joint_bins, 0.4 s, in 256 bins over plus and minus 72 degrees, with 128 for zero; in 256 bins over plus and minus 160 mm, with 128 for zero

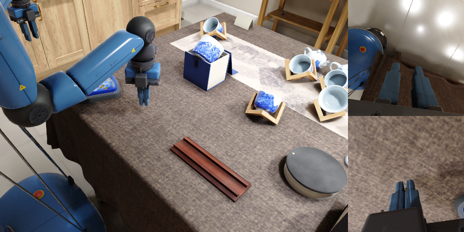R joints -3 0 109 -1 -109 139, 431 -201 845, 0 -1 -100, -69 73 -1, 5. L joints 36 -6 117 0 -111 -114, 331 399 858, 0 0 -100, 98 21 0, 22. Torso joints 700. Base. Camera 22 -744 1383, 53 53 -66, 73 -68 4

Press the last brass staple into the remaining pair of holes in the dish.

100 133 122 128 129 136 0 128 128 128 128 128 128 60 128 128 128 128
